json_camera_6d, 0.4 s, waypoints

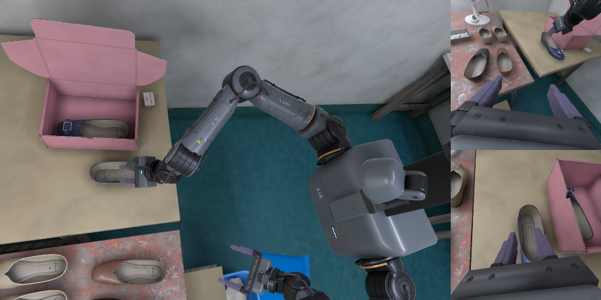R -331 80 1042, -83 11 54, -6 -99 10, 38. L 12 350 966, -89 -17 41, 36 -83 43, 94. Base. Camera 1173, 26 -36 -90
{"right": {"position": [-0.331, 0.080, 1.042], "rotation": [-0.551, -0.052, -0.833, -0.064, -0.992, 0.104], "gripper": 0.038}, "left": {"position": [0.012, 0.350, 0.966], "rotation": [-0.268, -0.534, -0.802, 0.360, -0.827, 0.431], "gripper": 0.094}, "base": [0.000, 0.000, 0.000]}

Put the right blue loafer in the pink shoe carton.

{"right": {"position": [-0.330, 0.104, 1.082], "rotation": [-0.549, -0.046, -0.835, -0.072, -0.992, 0.102], "gripper": 0.046}, "left": {"position": [0.012, 0.350, 0.966], "rotation": [-0.268, -0.534, -0.802, 0.360, -0.827, 0.431], "gripper": 0.094}, "base": [0.000, 0.000, 0.000]}
